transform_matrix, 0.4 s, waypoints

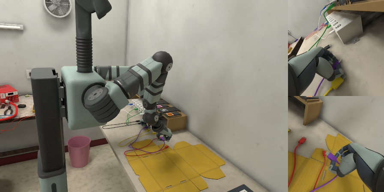R 448 -91 73, 5 20 -98, 96 -26 0, 5, tips 15 26 91, 15 50 92, 6 37 53, -8 36 47. L 504 187 0, 29 3 -96, 13 -99 1, 4, tips 15 -26 90, 15 -49 92, 6 -37 57, -8 -35 51. Base. Camera -101 -820 647, 46 82 -33, 88 -46 8
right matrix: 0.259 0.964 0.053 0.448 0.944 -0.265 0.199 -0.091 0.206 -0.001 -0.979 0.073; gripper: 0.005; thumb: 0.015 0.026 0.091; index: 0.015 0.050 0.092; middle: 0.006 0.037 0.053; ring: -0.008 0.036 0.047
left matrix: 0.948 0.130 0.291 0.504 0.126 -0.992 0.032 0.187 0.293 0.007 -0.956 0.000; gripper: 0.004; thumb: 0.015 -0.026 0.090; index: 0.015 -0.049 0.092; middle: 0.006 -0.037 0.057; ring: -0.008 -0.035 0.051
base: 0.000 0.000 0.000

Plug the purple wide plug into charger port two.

right matrix: 0.260 0.964 0.053 0.448 0.944 -0.265 0.199 -0.091 0.206 -0.001 -0.979 0.073; gripper: 0.000; thumb: 0.016 0.042 0.083; index: 0.019 0.033 0.080; ring: -0.008 0.035 0.048
left matrix: 0.948 0.130 0.290 0.497 0.126 -0.991 0.033 0.193 0.292 0.005 -0.956 0.000; gripper: 0.005; index: 0.015 -0.050 0.092; ring: -0.008 -0.034 0.052
